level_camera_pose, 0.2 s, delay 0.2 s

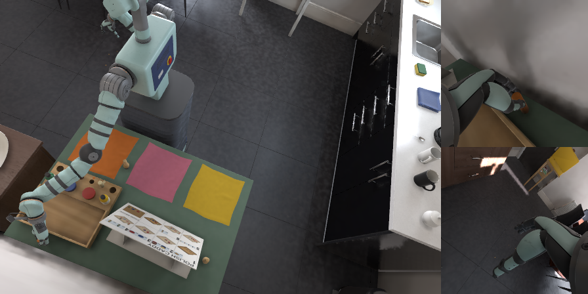R -423 1293 1287, 15 99 -5, -93 16 33, 81, tips 13 -10 103, 18 89 104, 3 90 105. L -536 1350 120, -31 91 -29, -69 0 73, 13, tips 13 -26 105, 18 -50 106, 4 -53 105. Base. Camera 2214, 17 89 42, 98 -19 0
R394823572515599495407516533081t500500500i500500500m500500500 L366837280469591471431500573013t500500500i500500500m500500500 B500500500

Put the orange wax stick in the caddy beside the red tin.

L366829280469591471431500573000t502482494i499512496m500506498
